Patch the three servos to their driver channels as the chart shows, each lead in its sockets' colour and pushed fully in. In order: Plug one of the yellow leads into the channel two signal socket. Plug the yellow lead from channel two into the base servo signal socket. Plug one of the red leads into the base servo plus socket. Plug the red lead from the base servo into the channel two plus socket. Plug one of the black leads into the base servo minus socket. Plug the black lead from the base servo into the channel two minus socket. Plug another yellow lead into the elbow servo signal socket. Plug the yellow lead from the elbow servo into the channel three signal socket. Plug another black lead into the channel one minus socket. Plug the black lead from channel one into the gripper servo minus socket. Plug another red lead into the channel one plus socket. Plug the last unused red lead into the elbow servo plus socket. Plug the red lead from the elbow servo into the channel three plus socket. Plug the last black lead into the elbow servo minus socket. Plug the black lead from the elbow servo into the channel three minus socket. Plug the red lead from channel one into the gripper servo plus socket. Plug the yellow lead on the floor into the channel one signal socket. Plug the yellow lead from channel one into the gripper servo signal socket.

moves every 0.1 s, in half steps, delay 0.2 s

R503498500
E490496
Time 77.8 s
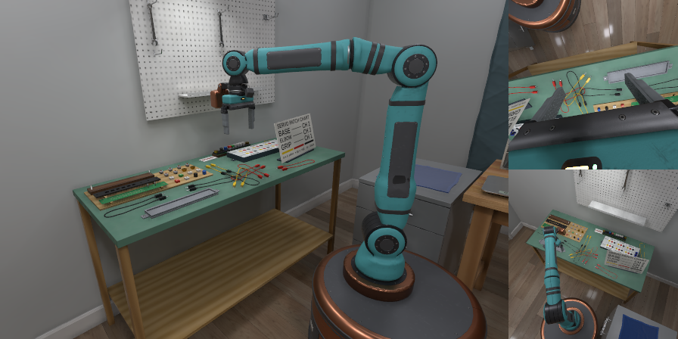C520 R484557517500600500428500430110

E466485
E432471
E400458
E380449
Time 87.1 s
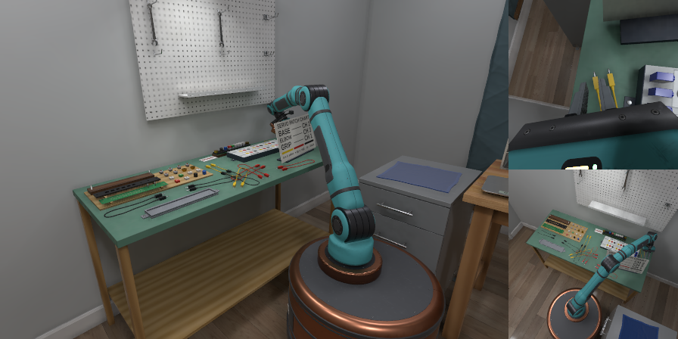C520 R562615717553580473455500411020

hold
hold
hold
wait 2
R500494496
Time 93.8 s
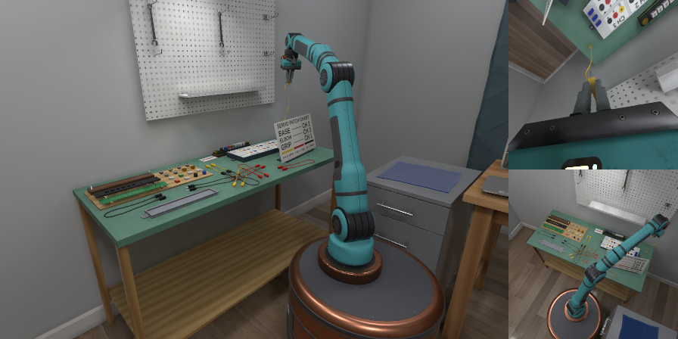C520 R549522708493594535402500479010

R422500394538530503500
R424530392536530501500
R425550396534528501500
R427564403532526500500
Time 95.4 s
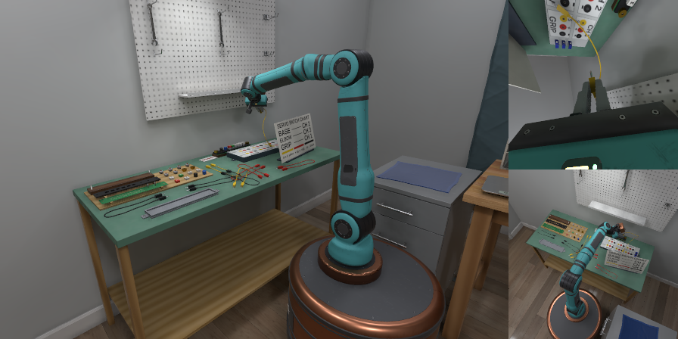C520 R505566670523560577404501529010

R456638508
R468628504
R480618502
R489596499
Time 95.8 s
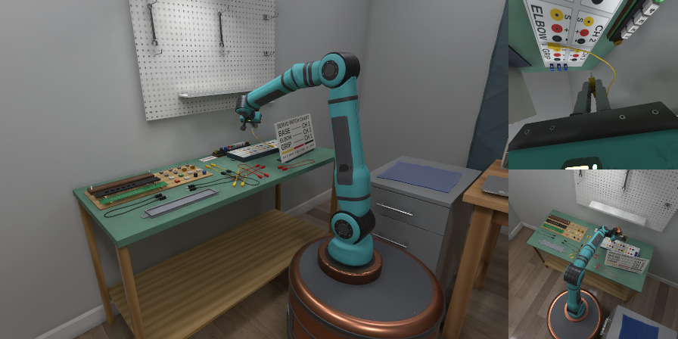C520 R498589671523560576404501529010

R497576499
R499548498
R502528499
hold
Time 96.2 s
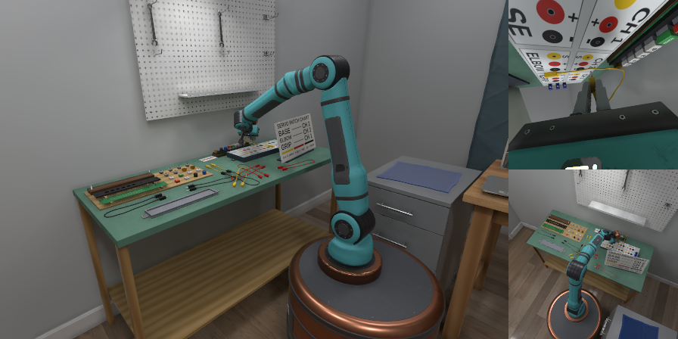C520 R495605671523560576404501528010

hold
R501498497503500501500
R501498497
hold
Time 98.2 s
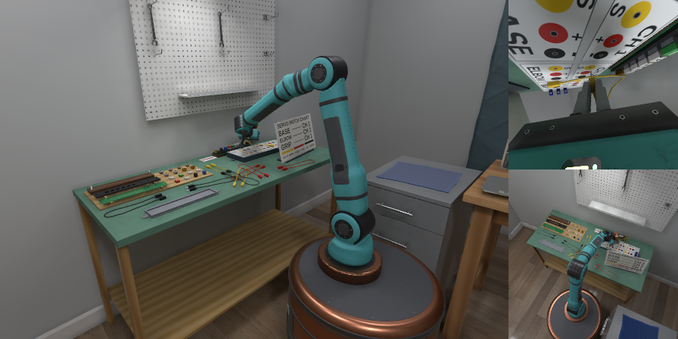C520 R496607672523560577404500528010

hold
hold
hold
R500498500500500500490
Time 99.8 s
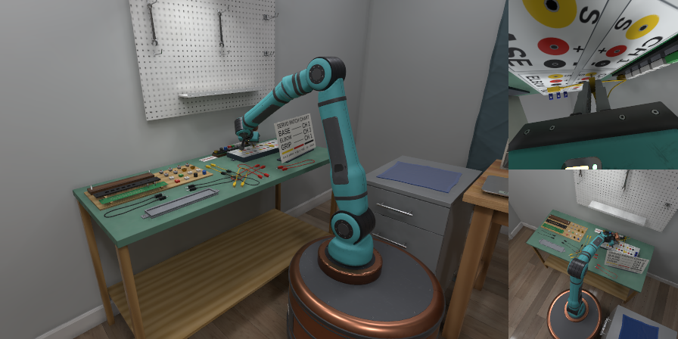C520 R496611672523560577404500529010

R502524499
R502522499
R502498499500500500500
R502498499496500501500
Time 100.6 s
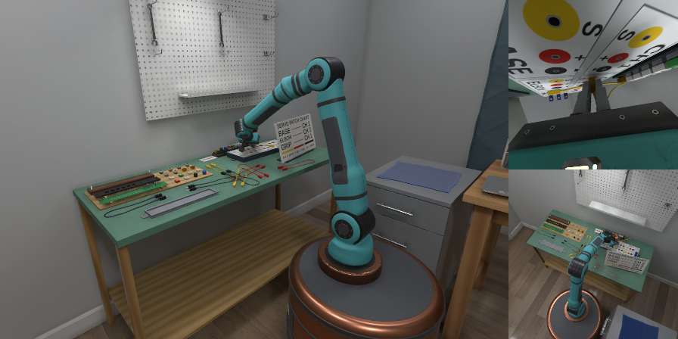C520 R496612672523560577404500528010

R500498500498500501510
R500498500498500501509
hold
hold
hold
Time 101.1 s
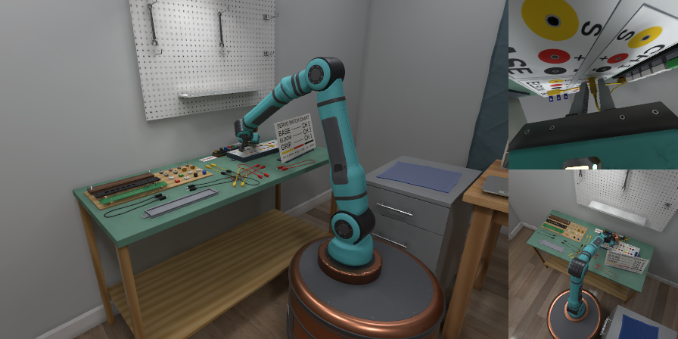C520 R496613672523560577404500528019

hold
R504482486501498502500
R509468474503500503500
R519454460504508505500
R530452457502520508500
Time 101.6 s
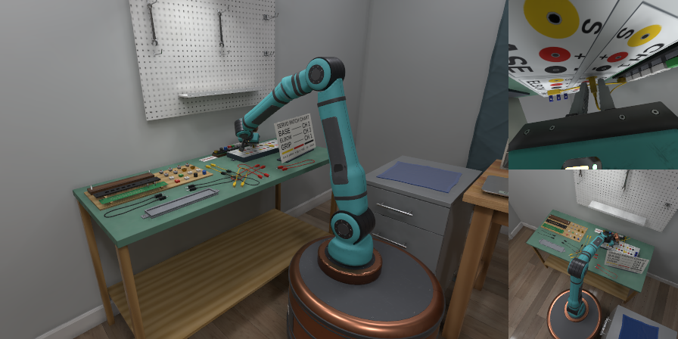C520 R496611671522560577404499528019

R540456460501532510500
R544464467500542511500
R540472477500548511500
R537478485498550510500
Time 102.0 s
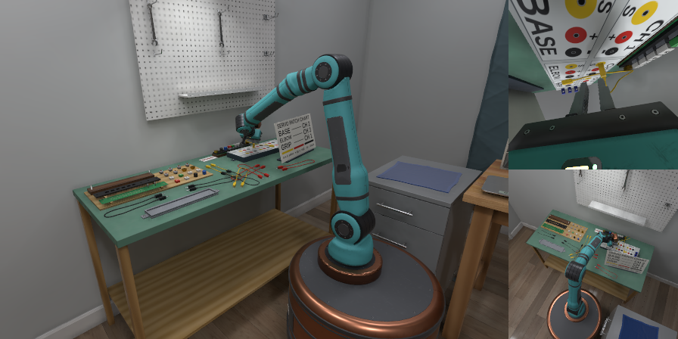C520 R502604665530560574409494541019

R535484492498550508500
R532486498498550508500
R530488503498550507500
R527490506497550505500
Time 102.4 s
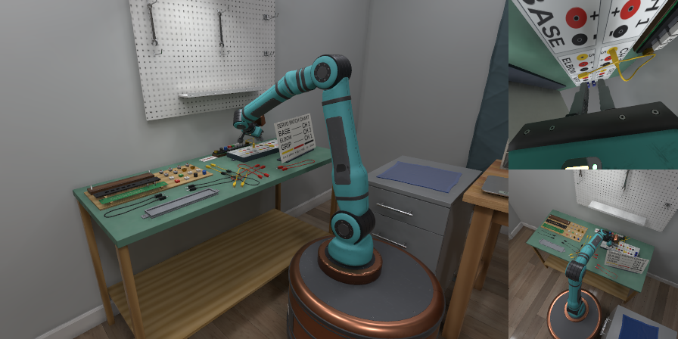C520 R507601663545563563424490564019

R524492510497550506500
R521494513496550505500
R518496516496550505500
R517498518496550502500
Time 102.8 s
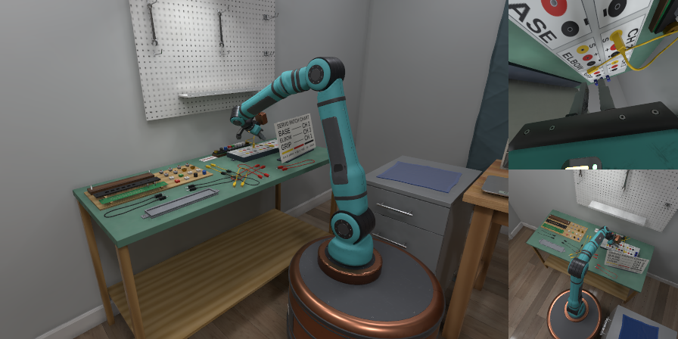C520 R511600664558566548444489582019

R518500521496550503500
R516500523495550502500
R514502525494550500500
R513504527494550500500
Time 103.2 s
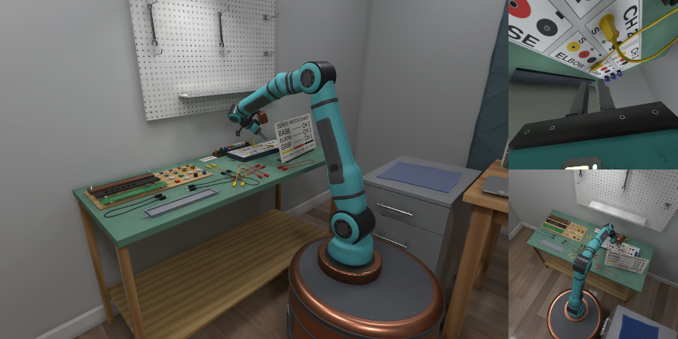C520 R513600668567568529469490595019

R512510527492550498500
R514512526492548499500
R514518525490544497500
R514520522490540496500
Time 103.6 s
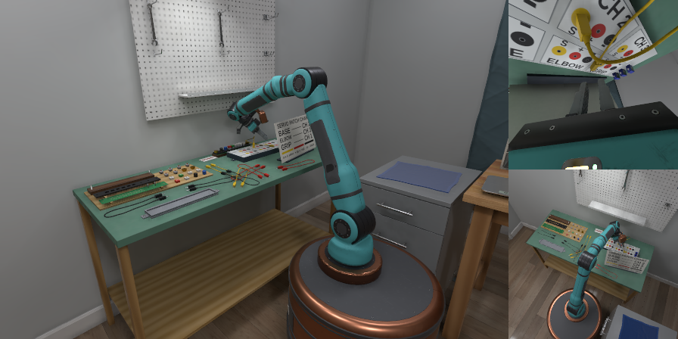C520 R515602672572569507496494600019

R517524517492532494500
R515526511491522495500
R515522504493514497500
hold
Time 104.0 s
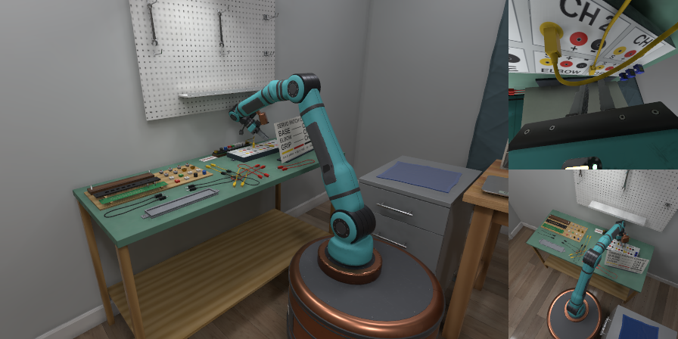C520 R518606676574567490515499599019

R506506499
R502502498500500498500
hold
hold
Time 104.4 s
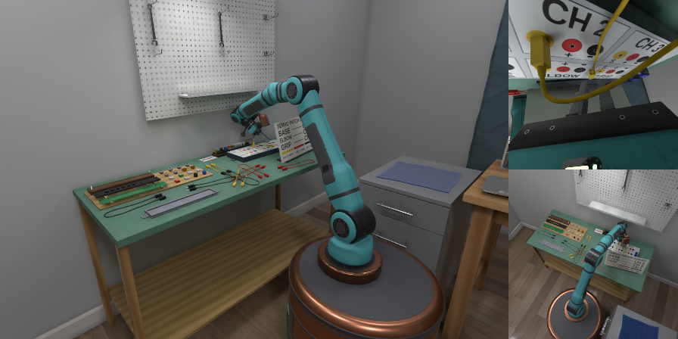C520 R519608676574566486518500598019

hold
R509510496500500500507
R519524494
R523530493
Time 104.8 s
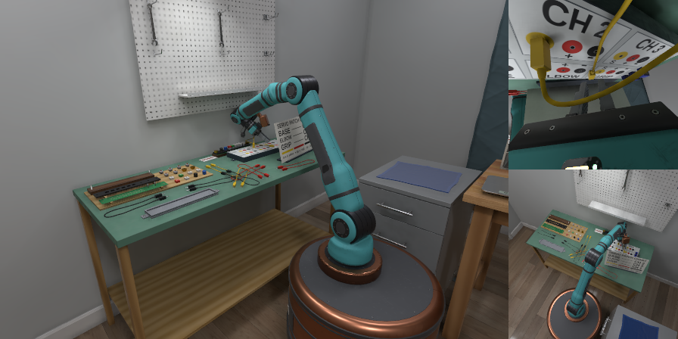C520 R519608676574566486518500598025

R521528494
R513518493
R507508496
hold
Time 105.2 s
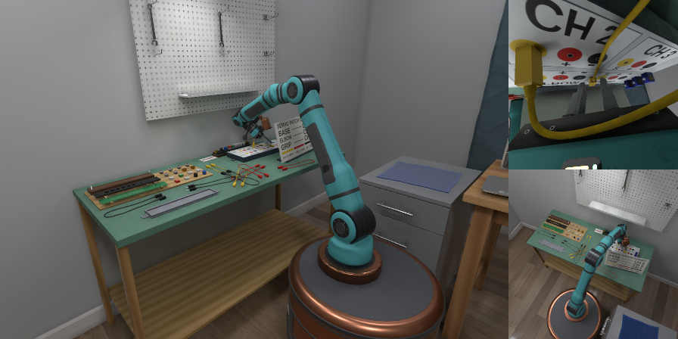C520 R522613675574566486518500598026

R502498498
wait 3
R502498498500500500474
hold
hold
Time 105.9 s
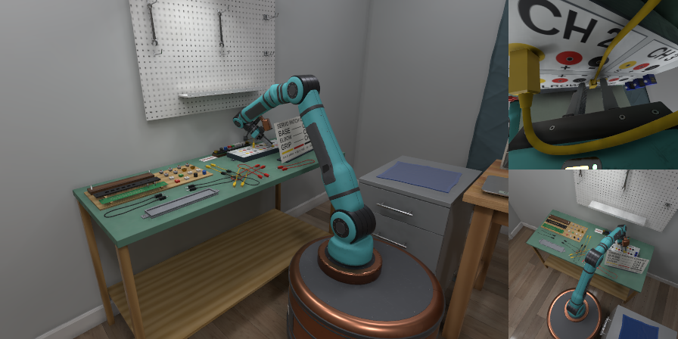C520 R523614675574566486518500598026

R500496498
hold
hold
hold
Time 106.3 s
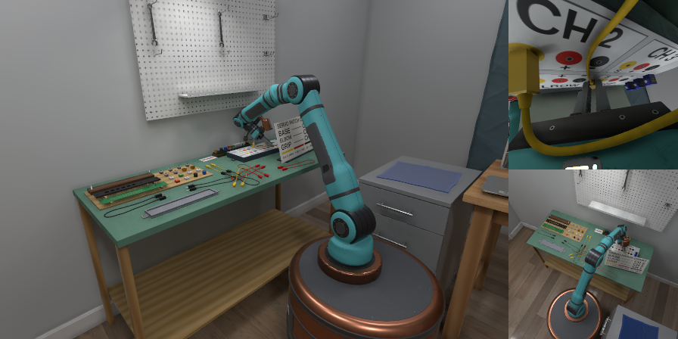C520 R523614675574566486518500598010

R502484498501496504504
R505470497502494510500
R511456496504490520500
R518452497506484529500
R524452496505480538500
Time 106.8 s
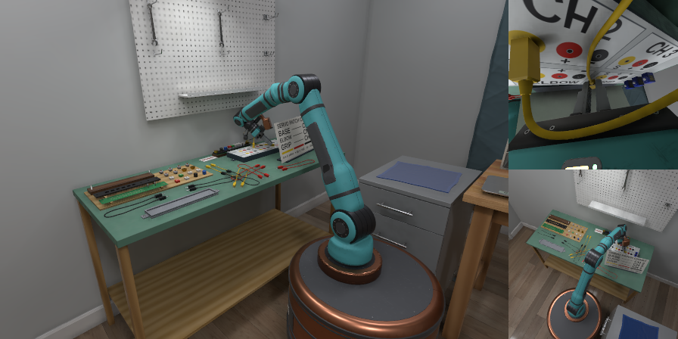C520 R523611675572569488515501599010

R527452494504478542500
R523452487503476544500
R516452480502476544500
R503454476501476546500
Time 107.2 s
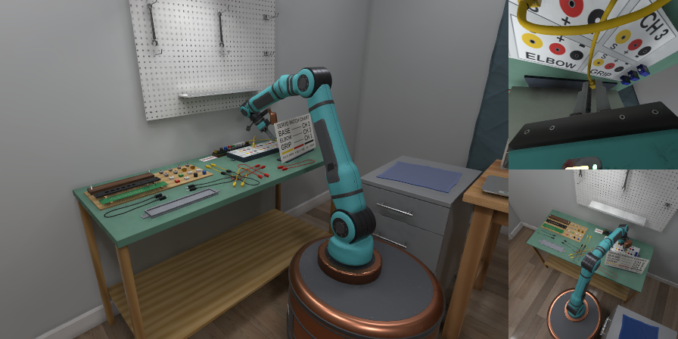C520 R527604674556583497504501600010

R491456470499476546500
R481458468497476546500
R474460465498476546500
R469462465496476546500
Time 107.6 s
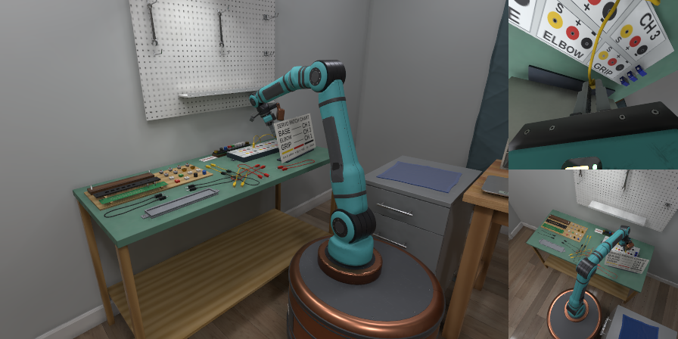C520 R527597670534594502490501600010

R468464464492476545500
R465466464491476545500
R464466464489476545500
R461468464488476544500
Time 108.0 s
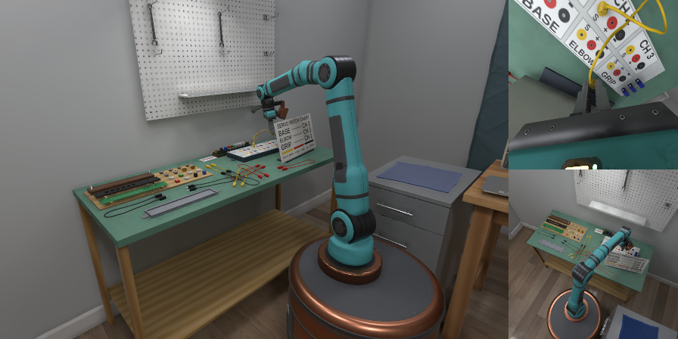C520 R522592665509600502477500597010

R460468462486476544500
R459468462485474543500
R457470460483474543500
R453472460481476542500
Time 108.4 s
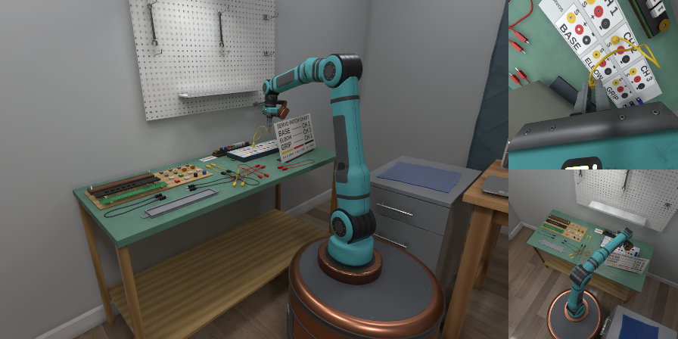C520 R516587659486599494464500593010

R450476459480476541500
R445480458478476541500
R439486457476476542500
R432500457475476541500
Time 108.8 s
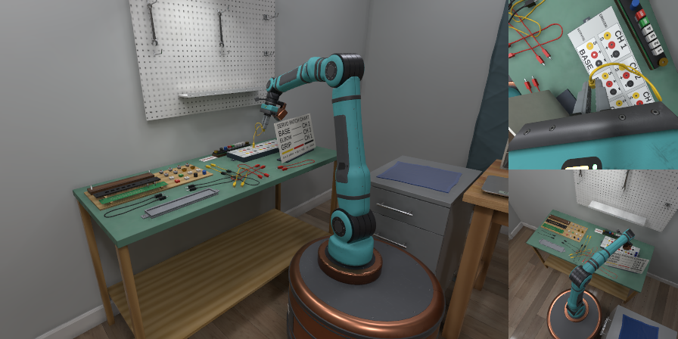C520 R508583653466592481452500587010

R427516458474476538500
R418544460477480531500
R418568464484484523500
R432590471
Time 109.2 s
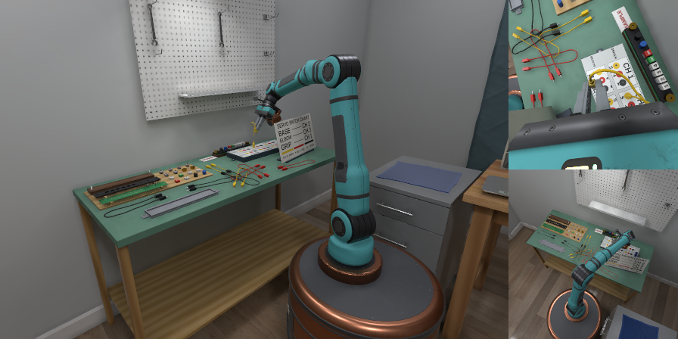C520 R497585647451580464441500580010

R457598481495496506500
R478590489
R492574494
R498548496
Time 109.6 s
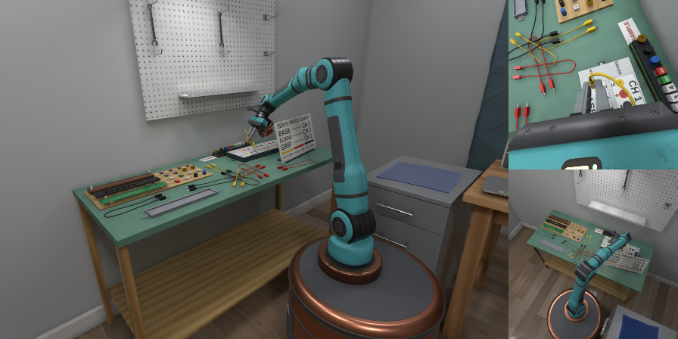C520 R488600644448575459437500578010

R500528497
hold
hold
hold
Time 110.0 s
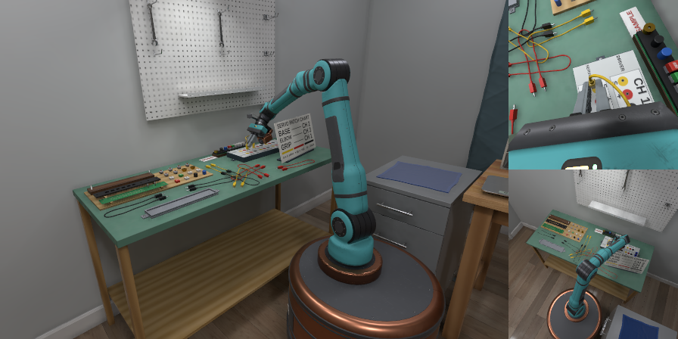C520 R487607644448575459438500578010

hold
hold
hold
hold
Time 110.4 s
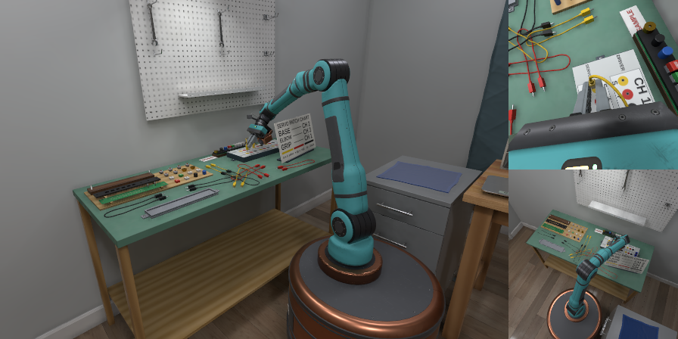C520 R487607643448575459438500578010

R501478498504500501500
R503454500507500504500
R505422504513502506500
R506396505518502510500
R508376509522502511500
